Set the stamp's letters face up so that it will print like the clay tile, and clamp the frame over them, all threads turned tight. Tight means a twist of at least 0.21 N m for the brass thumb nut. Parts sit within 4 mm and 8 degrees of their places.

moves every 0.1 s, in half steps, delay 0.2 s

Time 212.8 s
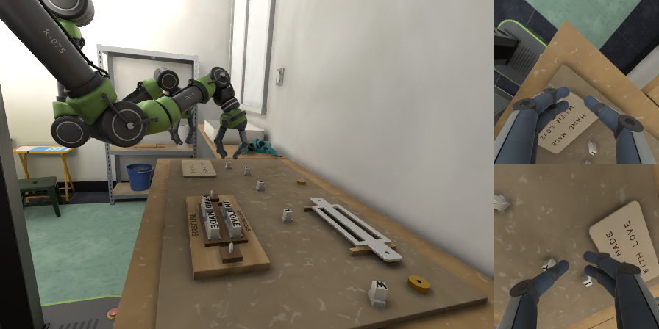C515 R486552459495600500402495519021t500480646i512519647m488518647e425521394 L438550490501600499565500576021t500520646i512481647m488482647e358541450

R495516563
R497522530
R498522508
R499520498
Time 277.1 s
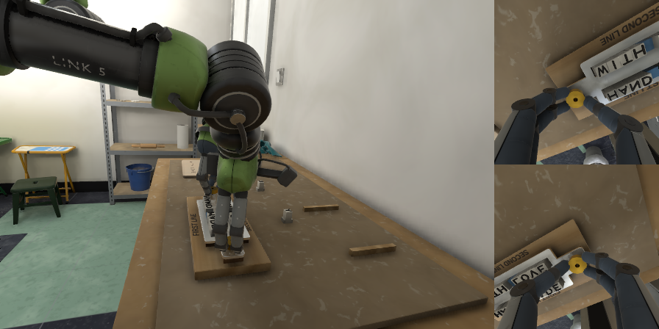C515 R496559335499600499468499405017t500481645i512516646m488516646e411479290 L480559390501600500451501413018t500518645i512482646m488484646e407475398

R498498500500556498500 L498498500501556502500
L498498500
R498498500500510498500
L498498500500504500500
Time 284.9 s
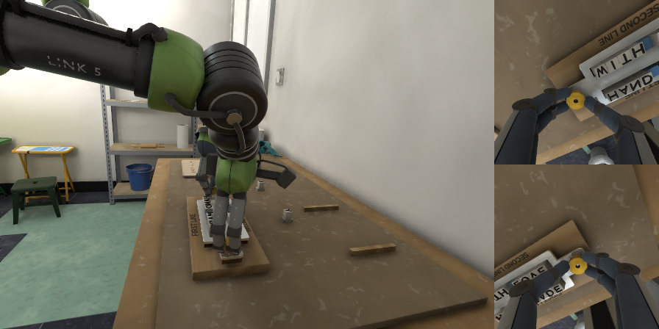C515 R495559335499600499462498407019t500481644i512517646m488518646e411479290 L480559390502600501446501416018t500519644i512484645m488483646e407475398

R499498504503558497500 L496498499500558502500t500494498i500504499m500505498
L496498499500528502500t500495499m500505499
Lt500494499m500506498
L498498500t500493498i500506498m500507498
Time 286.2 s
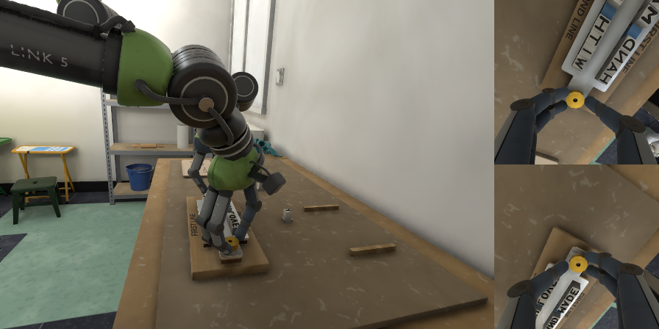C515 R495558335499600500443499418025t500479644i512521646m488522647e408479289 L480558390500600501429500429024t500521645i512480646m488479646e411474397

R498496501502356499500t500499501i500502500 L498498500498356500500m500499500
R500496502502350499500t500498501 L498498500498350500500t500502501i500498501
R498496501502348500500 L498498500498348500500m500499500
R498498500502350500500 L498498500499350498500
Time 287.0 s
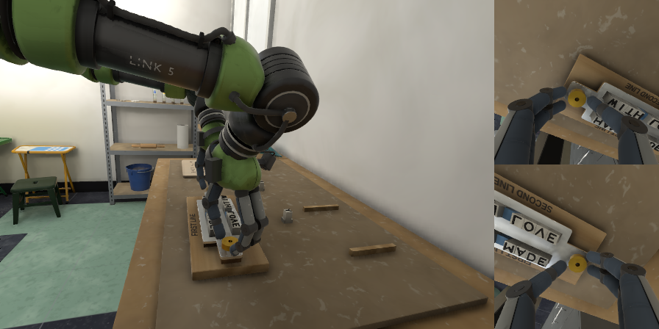C515 R494558335501600501585500447029t500476645i512523646m488523647e431476297 L480558390498600501574502433030t500524646i512477647m488477646e384479396

R498502500500452502500 L500502498501452496500
R498502500i500496500m500495500 L500502498500480498500t500498500i500506500
R498502500498498500500t500503500i500496500m500501500 L498502500500498498500t500498499i500501499m500500499
R498500500498518500500t500502499i500499500m500497499 L496500499500518500500t500495498i500502499m500502499
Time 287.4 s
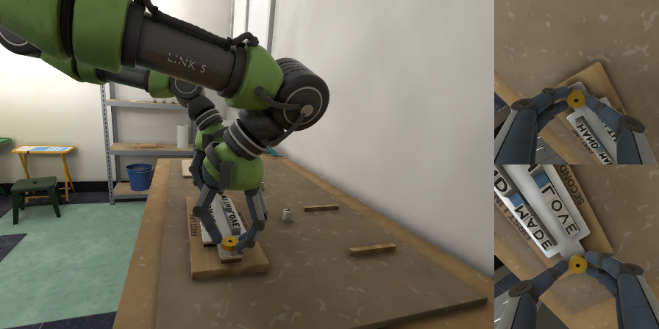C515 R494559335500600501598500481022t500480645i512519646m488519647e436474300 L481559390500600500593500464022t500521646i512481647m488481646e381479396

R498500501500544500500t500505498i500498499m500495498 L496500499500544500500t500491497i500505498m500505498
R500500500500576500500t500505498i500498499m500493498 L496500499502576500500t500489496i500507498m500507498
R500500500500608500500t500506498i500497499 L498500500500608500500t500491497
R500498500500632500500 L498498500500632500500t500490497
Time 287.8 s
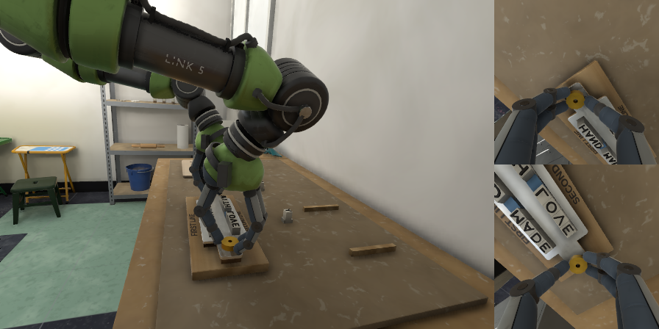C515 R494559335500600500593500462019t500482645i512517646m488519646e434475299 L480559390500600501584501446019t500519645i512483646m488482646e382479396

R500498502500644500500t500507498i500497499m500494498 L498498500498646500500
R500498502502648500500t500508497i500496499m500494498 L496498499498650501500
R500498500502650499500t500509497i500495499m500493498 L496498499498652501500
R500498500502650499500t500509497i500495498 L496498499498650501500
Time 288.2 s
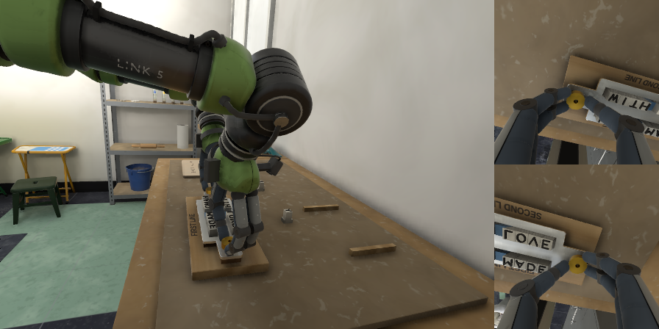C515 R494559335500600499540499408018t500482645i512517646m488518646e423478294 L480559390501600502523502403019t500519645i512484646m488483646e393478397

R498498500500648498500 L498498501500648502500
R498498500502636499500 L498498501499638504500
R498498500503616497500 L498498501499618504500
R500498502503586497500 L496498501499588504500
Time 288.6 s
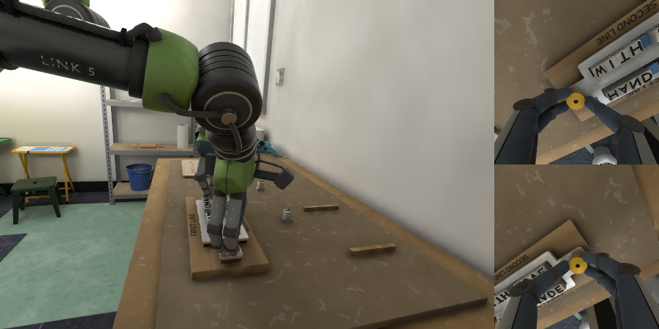C515 R495559335498600499458499409017t500482645i512516645m488517646e410479290 L480559390502600501443502418019t500519645i512484646m488483646e407475398

R500498502501550496500 L498498501501552502500
L498498501
R500498502
Rt500505498i500496499m500494498
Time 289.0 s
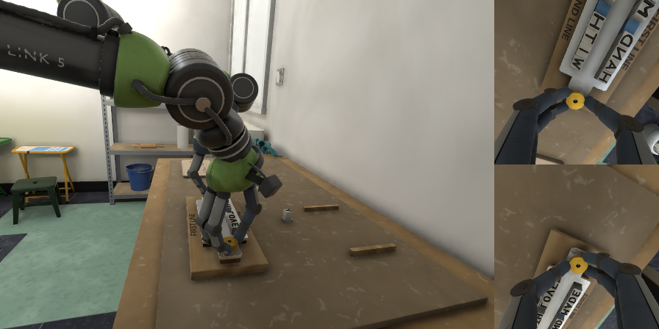C515 R495559335500600501427500431017t500483644i512517645m488518646e406479288 L480559390500600500416500446019t500519645i512483646m488482646e413473397

Rt500505499
L498498500
hold
Rt500503499i500498499m500497499 Lt500495498i500504499m500504499
R498496500500498500500t500500499i500499500m500499500 L498496500500498500500t500499500i500501500m500501500
R498494500500486500500t500498500i500501500m500501500 L498494500500486500500t500502500i500499500m500499500
R498492500500464500500t500497500i500502500m500502500 L498492500500464500500t500503500i500497500m500497500
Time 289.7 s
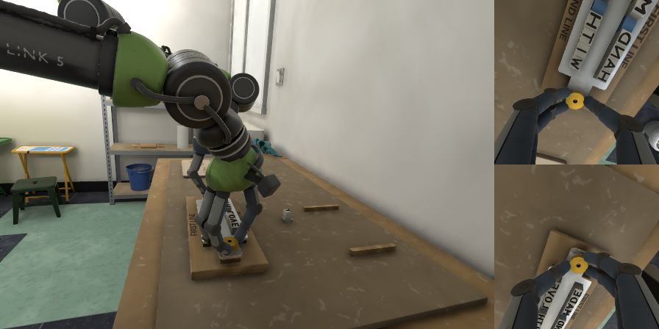C515 R495559335500600500427500432019t500483645i512518646m488519647e406479288 L480559390500600501416501446019t500519645i512483646m488482646e413473397

R496492501500432500500t500497500i500503500m500503500 L498492500500432500500
R496494501500400500500 L498494500499400498500
R496496501500374500500t500498500m500502500 L498498501499376498500t500501500i500497500
R498496501502358499500 L498498501499360498500t500502500m500499500
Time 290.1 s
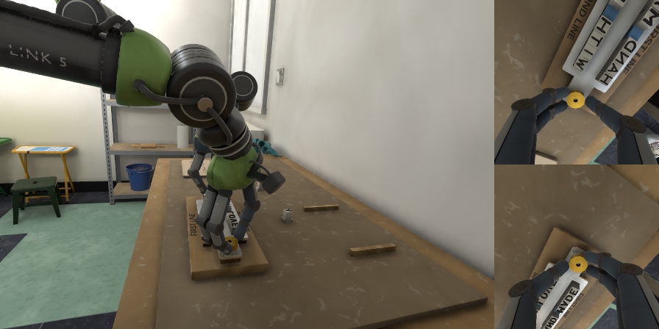C515 R494558335500600500446500416024t500479645i512520646m488521647e408479289 L480558390500600501431501427025t500522645i512480646m488479646e409474398

R497496503502352499500t500499500 L498498501498352500500
R498498501502350500500t500499500i500501500 L498498500498350500500m500499500
R498498501502348500500t500499501 L498498500498350500500
R498500500501348502500t500499501 L498500500499350498500
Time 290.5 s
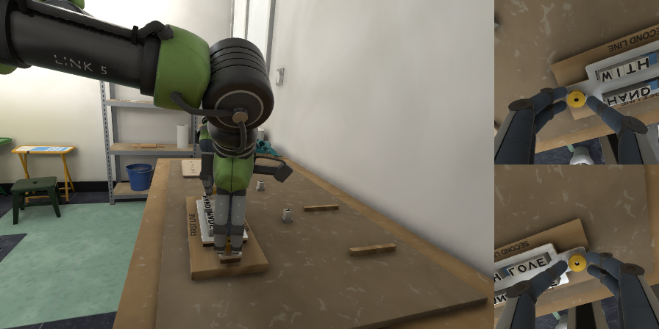C515 R494558335501600499522499402027t500478645i512521646m488523647e420479293 L480558390500600501503501400028t500524645i512478646m488478646e395478398

R496500499500356502500 L498500500499358496500
R496500499500376502500t500499500 L499502498499378496500
R496500499500406502500t500506500i500496501m500494500 L500502498499408496500t500496500i500505500m500504500
R498502500500444502500 L501502496499444496500
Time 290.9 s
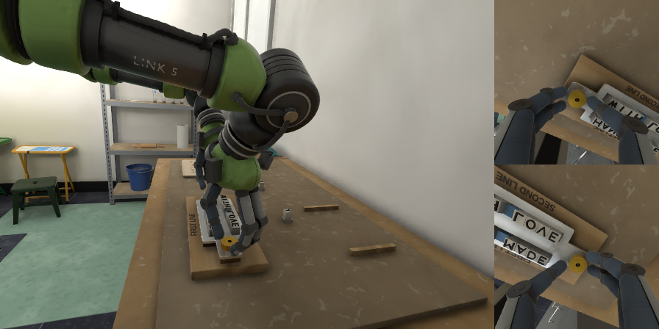C515 R494558335501600500588499452029t500476646i512522646m488523647e432476298 L480558390498600501577502436029t500524645i512478646m488478646e383479396

Ri500495500m500494500 L500502498m500504500
R498502500500496500500t500501499i500499499m500498499 L498502500500494498500t500501500i500501500m500501500
R498502500500514500500t500505497i500497498m500497498 L498500500500514500500t500497499i500502499m500501499
R498502500500538500500t500508496i500495498m500494497 L496500499500538500500t500493498i500505498m500504499
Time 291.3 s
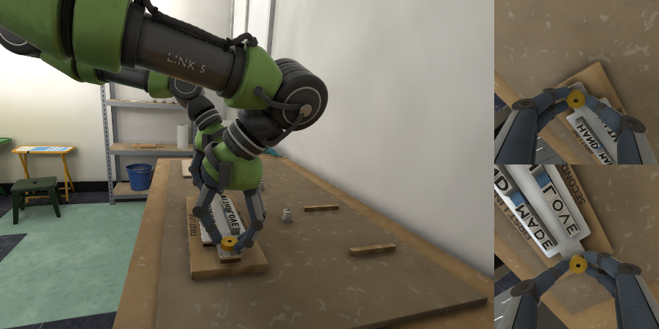C515 R494559335500600501598500482021t500481646i512519647m488518647e436475301 L480559390500600500593500464022t500521645i512481647m488481646e380479396

R500500500500568500500t500507498i500496499m500494498 L498500500502568500500t500490497i500508498m500506498
R500498500500602500500m500495499 L496500499502602500500i500507498
R500498500500628500500 L497498497500628502500t500491497i500507498m500505499
R500500500500642500500t500507498i500496499m500495499 L497498497498642501500t500490497
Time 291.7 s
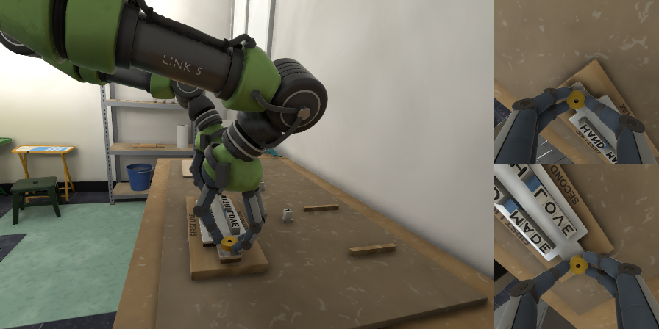C515 R494559335500600500591500459019t500482645i512518646m488518646e432476298 L480559390500600501582501442018t500519645i512484646m488484645e383479396

R500500500500648500500t500509497i500495499m500494498 L497498497498648501500
R498500500502650500500m500493498 L496498499498650501500
R498500500502650500500t500509497 L496498499498650501500t500491497m500505498
R498500500502648499500i500495498 L496498499498648501500
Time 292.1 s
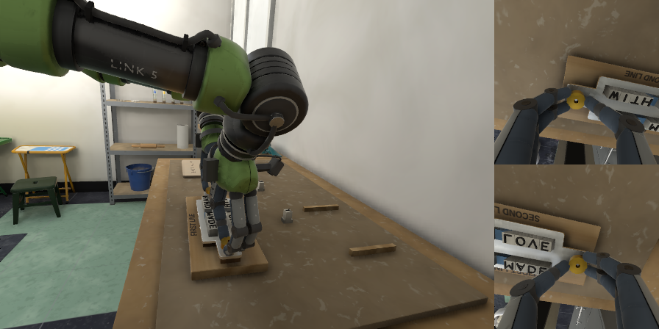C515 R494559335500600499534499406018t500482645i512518646m488518646e420479293 L480559390500600502515502401018t500519645i512484646m488484646e396478398

R498500500500640498500 L496498501500638502500
R498498500501622496500 L496498501500620502500
R498498501503594497500 L496498501499594504500
R498498501503558497500 L496498499499558504500
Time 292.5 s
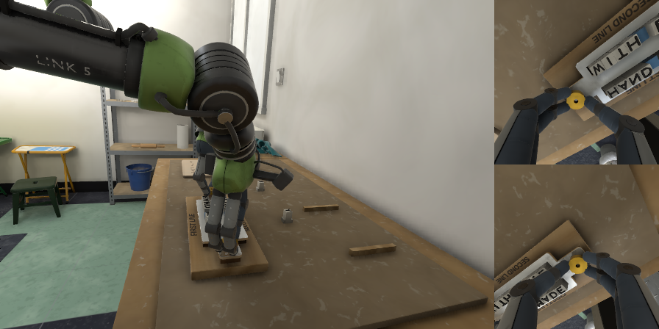C515 R494559335498600499454499411018t500482645i512517646m488517646e409479289 L480559390501600501438502422018t500519645i512484646m488484645e409474397

hold
L498498500
Rt500507498m500494498
Rt500508497m500493497
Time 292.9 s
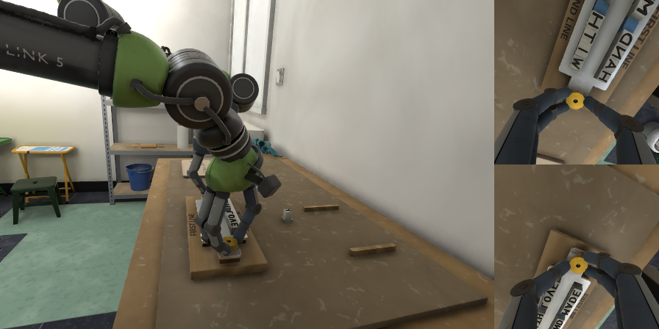C515 R495559335500600501427500431018t500483645i512518646m488518646e406479288 L479559390500600500416500446018t500518644i512483646m488483645e413473397

Lt500493498
Rt500503499i500497499m500497499 L498498500500498498500t500497499i500503499m500503499
R498496501500496500500t500499500i500501500m500500501 L498496500500496498500t500501500i500499500m500499500
R498494501500480500500t500498500i500502500m500502500 L498494500500478500500t500502500i500498500m500498500
R498492501500456500500t500497500i500503500m500503500 L498492500500456500500t500503500i500497500m500497500
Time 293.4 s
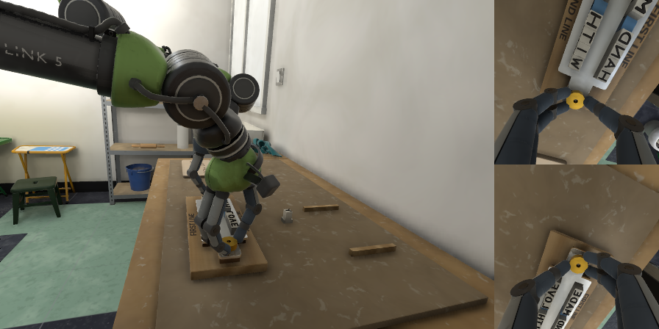C515 R495559335500600501427500432019t500482645i512519646m488519646e406479288 L479559390500600500416500446019t500519645i512483646m488483646e413473397

R496492499498422500500t500497500 L498492500500422500500
R496494499498392500500m500502500 L498494501500392498500
R498496501500370498500t500498500m500502500 L498498500499368498500i500498500m500498500
R499498504502358499500t500498500 L498498500499356498500t500501500i500498500
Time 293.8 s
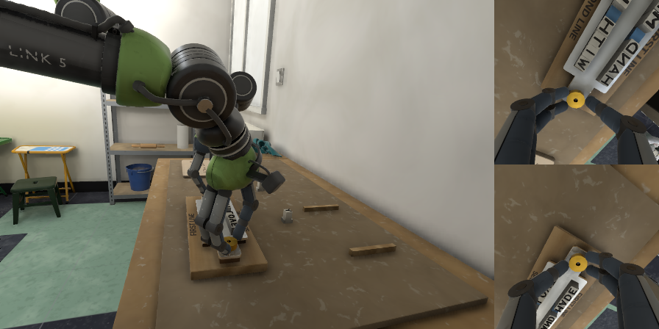C515 R494558335499600499449499414025t500479645i512522646m488521647e409479290 L479558390500600501435501424025t500522645i512480646m488480646e408475398

R499498504504352499500 L498498500498352500500t500502501m500498501
R498496501502350500500i500501500 L498498500498350500500
R498498500502348500500 L498498500499348498500
R499500498500350502500 L498500500499348498500i500499500m500499500
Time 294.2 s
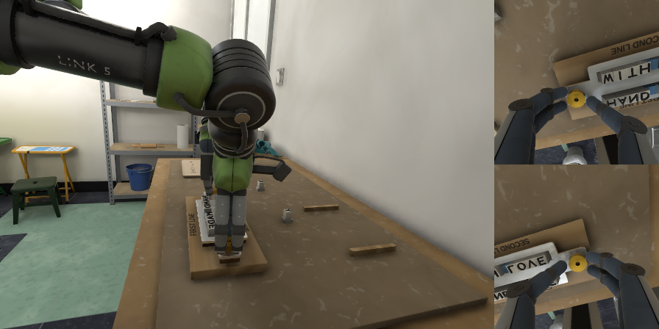C515 R494558335501600500527499404028t500477645i512522646m488523647e421478293 L480558390500600501510501401028t500523645i512478646m488478646e394478397

R496500499500362502500 L498500500499362496500
R496500499500384502500t500499501m500499500 L500502498499384496500t500499500m500501500
R496502499500418502500t500504501i500496501m500495500 L500502498499420496500t500495500i500504500m500505500
R498502500 L500502498499456496500t500495500
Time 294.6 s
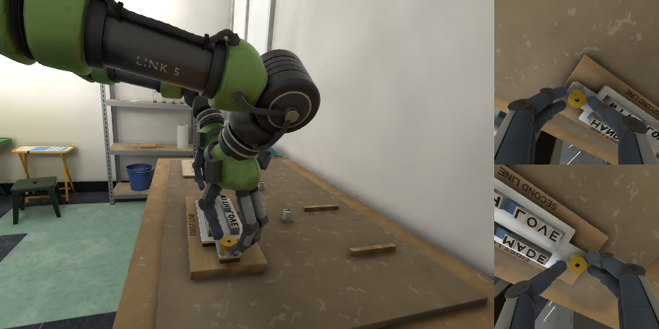C515 R494558335501600501589499455029t500477645i512523646m488523647e433476299 L480558390498600501581502441030t500524646i512477646m488477646e382479396

Rt500505500i500495500m500495500 Lt500495500i500504500m500505500
R500500500500500500500t500502499i500498499m500499499 L498502500502498499500i500504500
R498500500500520500500t500505498i500497499m500496499 L496500499502520500500t500496499i500501500m500503499
R498500500500546500500t500509497i500495498m500494498 L496500499502546500500t500494497i500502499m500504498
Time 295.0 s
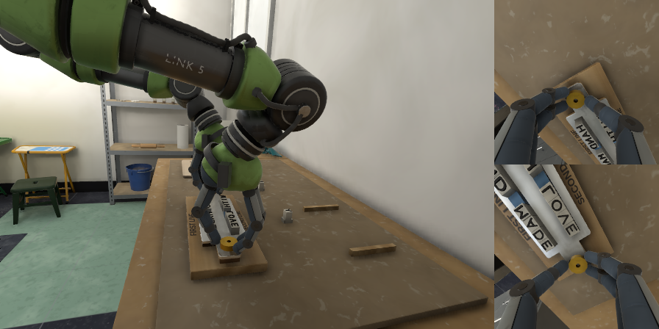C515 R494559335500600501598500480022t500480646i512519647m488519647e435475300 L480559390500600500593500464021t500519646i512481646m488481647e380479396

R500500502500580500500t500510497i500494498m500493498 L496500499500580502500t500493497i500503499m500505498
R500500500500610500500t500507497 L496500499500612502500t500492497i500504499
R500498500500632500500t500507498 L496500499500634500500t500491497i500504499m500505499
R500498500500644500500t500509497m500493498 L496500499498646500500t500490496m500506498
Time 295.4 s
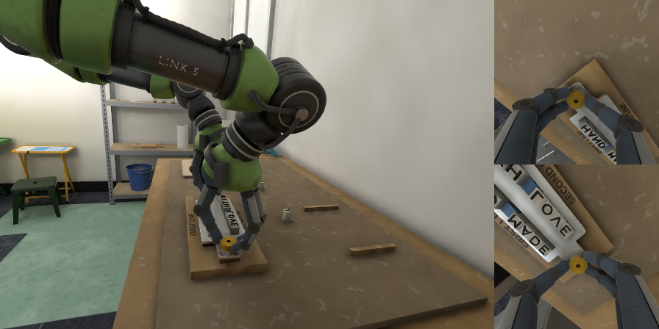C515 R494559335500600500588500453019t500481645i512517646m488518646e431476298 L480559390499600501579501439019t500519645i512483646m488483646e384479396

R500498500502648500500t500510497i500495499m500492498 L496498499498650501500
R498498500502650500500t500511496 L496498499498652501500i500504498
R498498500502648500500 L496498501497650503500
R498498500500646498500i500494498 L496498501497648503500
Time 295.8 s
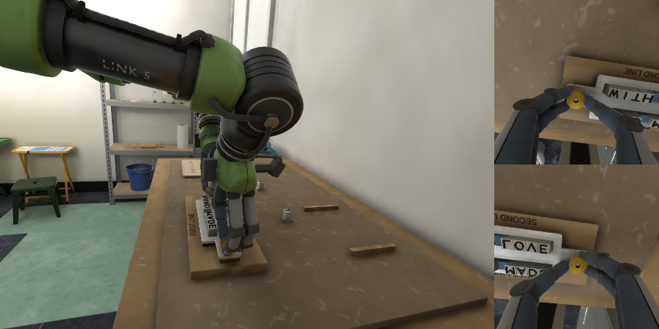C515 R494559335500600499527499404019t500481645i512517646m488518646e418479293 L480559390501600502510502401018t500518645i512483646m488483646e397478398

R498498500500634498500m500492497 L496498501499636504500t500491497
R498498500503614497500 L496496501499616504500
R500498502503582497500 L498496501500584502500
R500498502503548497500 L498498500500548502500t500492497i500504499
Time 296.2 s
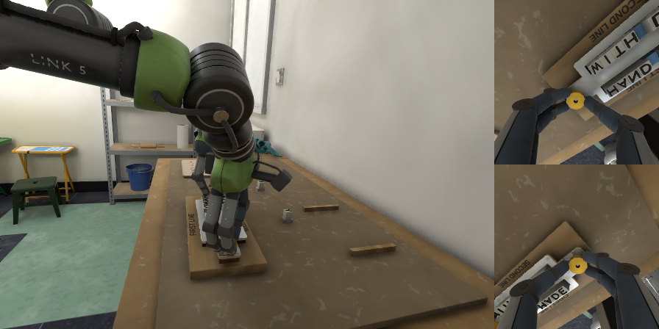C515 R494559335498600499449498414019t500482645i512517646m488518646e408479289 L479559390501600501435501424018t500518644i512483645m488483646e410474397

L498498500500522502500t500494499i500502500m500504499
hold
Lt500495499i500503499
hold
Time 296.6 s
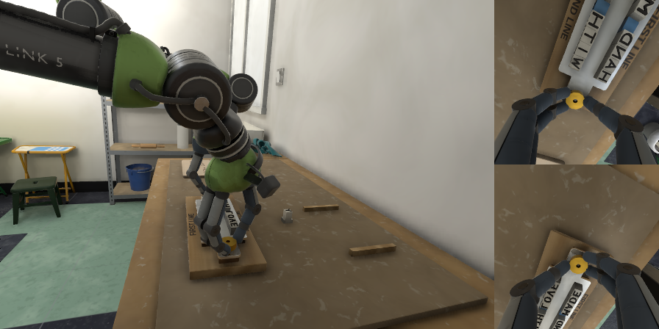C515 R494559335499600501427500432019t500482645i512518646m488519646e406479288 L479559390500600500416500446018t500518645i512482646m488482646e413473397

Rt500507498i500495499m500493498 Lt500496499i500503499m500504499
R498496501498498500500t500502499i500498499m500497499 L498498500500498500500t500499500i500501500m500501500
R498496501498492500500t500499500i500501500m500501500 L498496500500492500500t500501500i500499500m500499500
R498494501500472500500t500498500i500502500m500502500 L498494500500472500500t500502500i500497500m500498500
R498492501500446500500t500497500i500503500m500503500 L498492500500448498500t500503500i500496500m500497500
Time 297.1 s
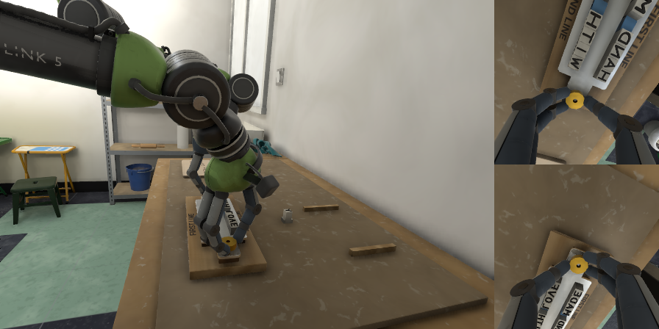C515 R494559335500600500427500432020t500482645i512518646m488519647e406479288 L479559390500600500416500446019t500518645i512482646m488482647e413473397

R496492501500412500500 L498492500500414498500t500503500m500497500
R496494501500384500500 L498494501500386498500i500499500m500498500
R496496501502366499500t500498500i500501500 L498496500500366500500t500502500i500499500
R498496501502356499500i500501500 L498498500498356500500t500502500m500499500
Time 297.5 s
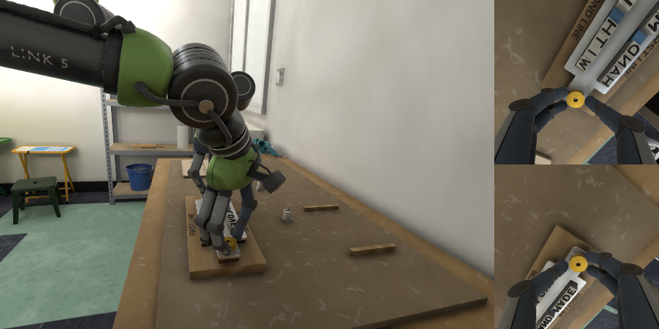C515 R494558335499600499454499411026t500479645i512521647m488522647e409479290 L479558390500600501438501421026t500522645i512478646m488478647e407475398

R498498501502352499500 L498498500498350500500
R498498501502350500500t500499500i500501500 L498498500499350498500
R498498500502350500500 L498500500499350498500
R498498500501352502500 L498500500499352496500
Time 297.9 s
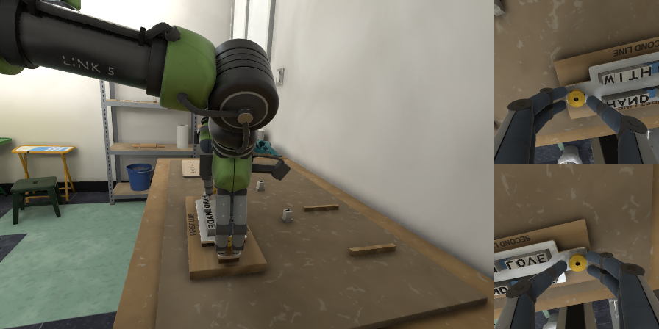C515 R493558335501600499533499406028t500477645i512522647m488523647e421478294 L479558390499600501515502401029t500524646i512478646m488477647e393478397

R496500499500368502500 L498502500499370496500
R496502499500392502500t500502501i500497500m500497500 L500502498499394496500t500497500i500502501m500504500
R496502499500430502500t500504501i500495500m500495500 L500502498499430496500t500495500i500504501m500505500
R498502500t500504500i500495500m500495500 Lt500495500m500505500
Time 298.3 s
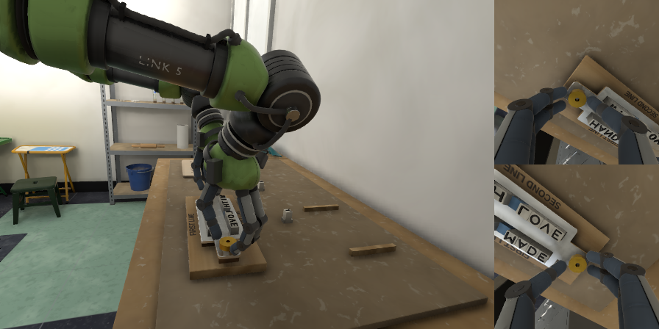C515 R493558335501600501591499459029t500477645i512523647m488523647e433476299 L479558390499600501582501443029t500524646i512478646m488477647e381479396

R498502500498490501500i500498500m500498500 L498502500500488498500t500499500i500501500m500501500
R498502500500504500500t500503499i500499499m500498499 L498502500500504500500t500497499i500502499m500502499
R498500501500528500500t500506498i500497499m500495498 L496502499500528500500t500493497i500505498m500505498
R498500501500554500500t500503499i500498499m500497499 L496500499502554500500t500490496i500507497m500507497
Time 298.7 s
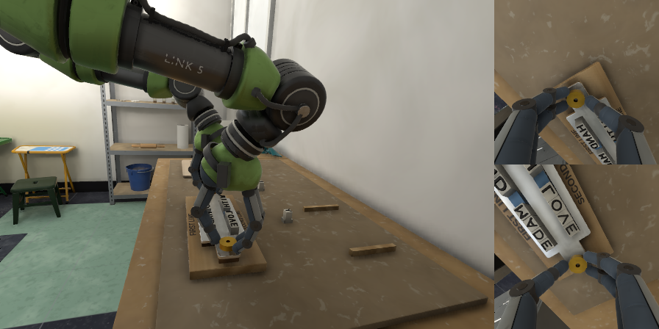C515 R493559335500600500598500479022t500480645i512518647m488520647e435475300 L480559390500600500593500462023t500521646i512481647m488481647e380479396

R500500502500590500500t500503499m500496499 L496500499502590500500
R500498500500618500500t500504498i500498499m500495498 L496498499500618500500t500490497i500506498m500508498
R500498500500636500500t500505498i500498499 L498498500498638500500
R500498500500644500500t500506498i500497499m500495498 L498498500498646500500m500507498
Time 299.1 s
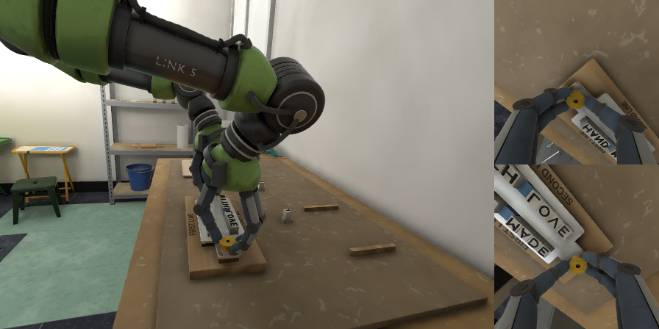C515 R493559335500600500585500448019t500481645i512517646m488519646e430476297 L479559390500600501575501434019t500519645i512483645m488483646e384479396

R500498500502648500500t500507498i500497499m500495499 L498498500498650501500
R498498500502648500500t500508497i500496499m500494498 L498498500498650501500
R498498500502648499500 L498498500500648502500
R498498500500644498500t500509497i500495499m500493498 L498498500500644502500
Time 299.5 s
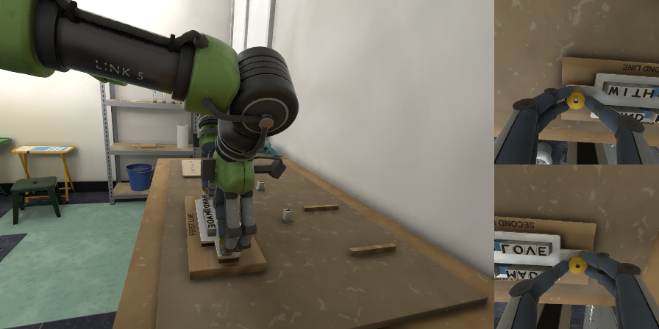C515 R494559335499600499520499402018t500482644i512517645m488518646e417479292 L479559390501600501502501400019t500519645i512484645m488483646e398477398

R498496500500626498500 L496496501499628504500
R500496500501606496500 L496496501499606504500
R500496502501570496500 L498496501501572504500
R500496502501538496500 Lt500492497i500505499
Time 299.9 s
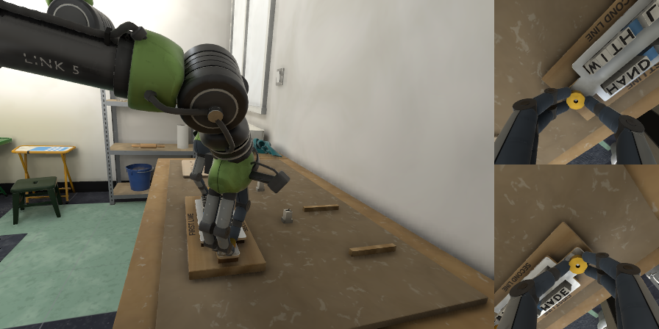C515 R494559335498600500445499417018t500482644i512517646m488518646e407479289 L479559390501600500431501428019t500519645i512483646m488483646e410474397

Rt500505499i500496499m500495499 L498498500t500494498i500503499m500505498
Rt500504499 L498498500500504500500
Rt500505498
R500498502t500506498i500495498m500493498 Li500504499
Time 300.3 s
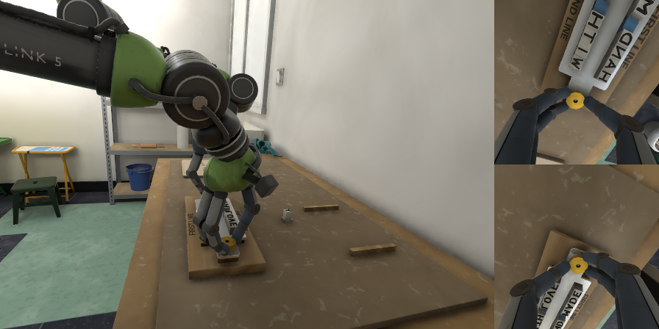C515 R494559335500600500427500432018t500482645i512517646m488518646e406479288 L479559390500600501416500446019t500519645i512483646m488482646e413473397

Rt500504499i500497499m500496499 Lt500497499i500503499m500504499
R498496501500498500500t500501500i500499500m500499500 L498496500500498500500t500499500i500501500m500501500
R498494500500488500500t500498500i500501500m500501500 L498494500500488500500t500501500i500499500m500499500
R498492500500466500500t500497500i500502500m500502500 L498492500500466500500t500502500i500497500m500497500
R496492501500436500500t500496500i500503500m500504500 L498492500500438498500t500503500i500497500
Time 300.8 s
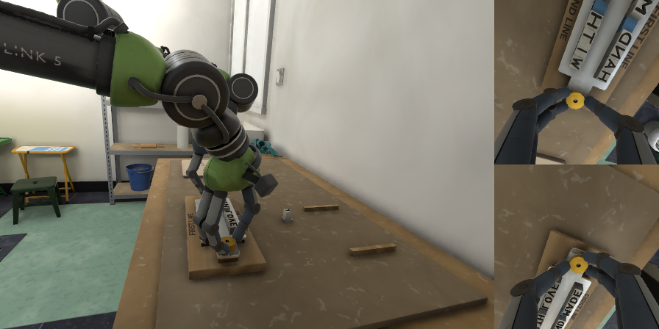C515 R494559335500600500428500430020t500482645i512518647m488520647e406479288 L479559390500600500417500445021t500520645i512482646m488481646e412473397

R496494501500402500500 L498494500500404498500
R496496501500376500500i500502500m500502500 L496498499500380498500i500498500m500499500
R497496503502360499500t500498500i500502500 L498498500498364500500t500501500i500498500m500499500
R497496503502354499500 L498498500498356500500t500501500m500499500
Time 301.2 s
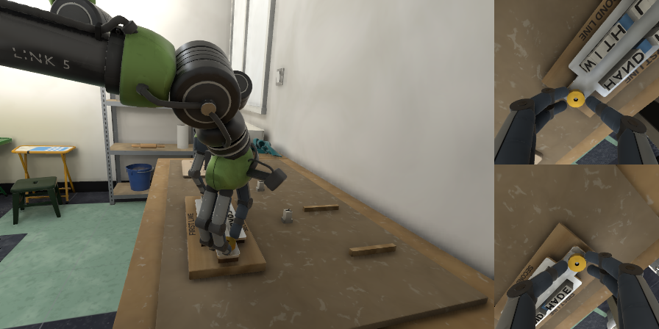C515 R493558335499600499468499405027t500478645i512521647m488523647e410479290 L479558390500600501450501413026t500522645i512479646m488479646e405475398

R498498501504350501500 L498498500498352500500t500501500m500499500
R498498501502350500500i500501500 L496498499499352498500i500499500
R498500500501348502500 L498500500499352498500
R496500499500356502500 L498500500499358496500
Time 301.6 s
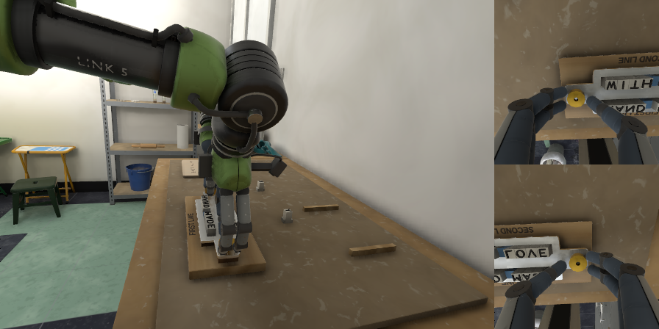C515 R493558335501600500549499413029t500476645i512522647m488523647e422478294 L479558390499600501531502405029t500523645i512478646m488478646e391479397

R496500499500374502500 L500502500499378496500
R496502499500404502500t500504501i500495500m500494500 L500502498499406496500t500496500i500504500m500505500
R496502499500440502500 L500502498499442496500
R498502500t500504500i500495500m500494500 Lt500496500i500504500
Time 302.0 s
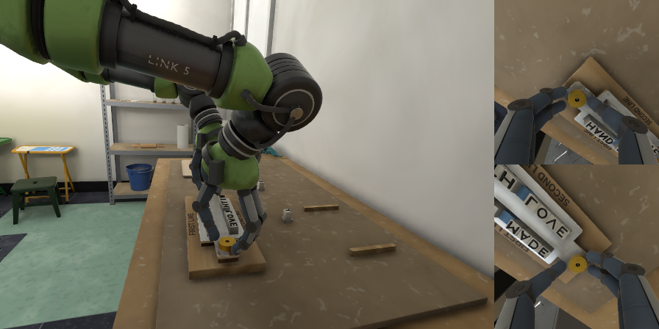C515 R493559335500600501595500469028t500477645i512522647m488522647e433475299 L479559390499600500586501450028t500523645i512478646m488478646e381479396

R498502500498494500500i500499499m500498499 L498500500500494498500t500501500i500504500m500504500
R498500500500512500500t500504498i500497499m500496498 L496500499500510500500t500497499i500501499m500502499
R498500500500536500500t500508497i500494498m500493497 L496500499500536500500t500493497i500504498m500504498
R500500500500564500500t500509496i500492497m500491497 L498500500501564502500t500489496i500506498m500506498
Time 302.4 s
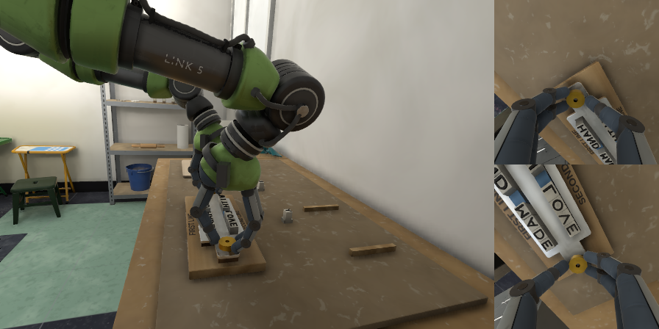C515 R493559335500600500598500479021t500481645i512519646m488519647e434475300 L479559390500600500591500459022t500521645i512482646m488482646e380479396

R500500500500598500500t500509497i500492498 L496500499501598502500
R500498500500626500500t500507498i500494499m500493498 L498500500500624500500
R498498501500642500500t500508498i500495499 L496500499498640500500i500506498
R498498501502648500500t500509497i500494498m500493498 L496498499498646500500
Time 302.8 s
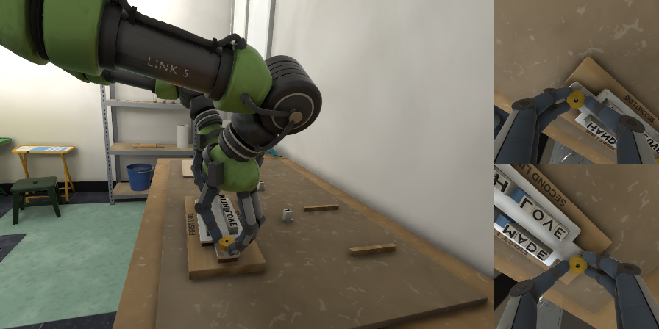C515 R493559335500600500577500437018t500481645i512517646m488517646e429477297 L479559390499600502562502422018t500519644i512482646m488484646e385479396

R498498501502648500500t500510497 L496498499498648501500
R498498500502648500500 L496498499498646501500
R498498500502646500500t500509497 L496498499499644504500
R498498500500640498500 L496498499499638504500
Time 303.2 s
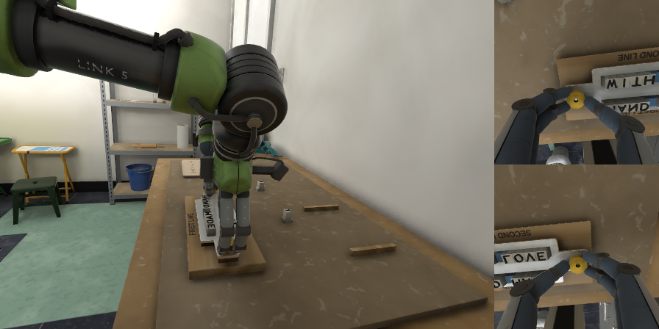C515 R493559336499600499504499400018t500482645i512517646m488517646e416479292 L479559390501600501484502401018t500519644i512482646m488484646e399477398

R498498500501622496500 L496498499499620504500
R498498501501598496500 L496498499500596502500
R500498502503560497500 L498498500500560502500
R500498502501530496500 L498498500
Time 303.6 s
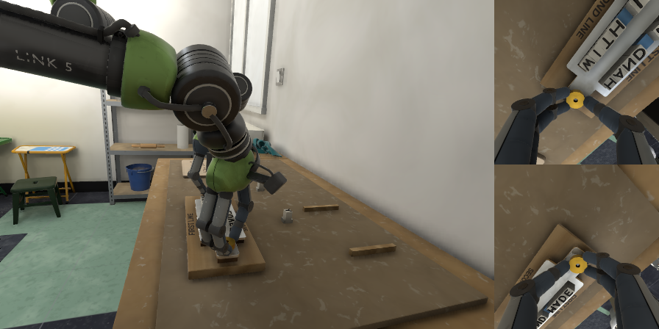C515 R493559335499600500437499423018t500482645i512517646m488517646e407479289 L479559390501600501423501436018t500518644i512482646m488484646e410474397

hold
hold
hold
Rt500508497 Lt500493498i500507498m500506498
